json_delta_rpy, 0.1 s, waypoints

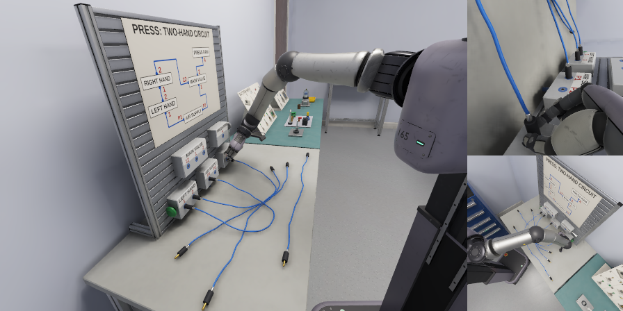R 511 -446 60, 51 -16 -84, 31 95 0, 5, tips 14 27 105, 14 51 106, 6 38 52, -8 37 46. Base. Camera 437 380 479, 6 -90 -44, -100 -3 -8

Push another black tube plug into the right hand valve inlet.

{"arm": {"position": {"x": -16.9, "y": 7.1, "z": -2.4}, "rotation": {"roll": -0.1, "pitch": 0.0, "yaw": -0.1}, "grip": 0.09, "thumb": {"thumb_x": -0.4, "thumb_y": -0.6, "thumb_z": -0.1}, "index": {"index_x": -0.6, "index_y": 1.0, "index_z": -0.1}, "middle": {"middle_x": 0.0, "middle_y": 0.0, "middle_z": -0.1}, "ring": {"ring_x": 0.0, "ring_y": 0.0, "ring_z": -0.1}}, "base": {"forward": -0.3, "left": 0.0, "turn_left": 0.0}}
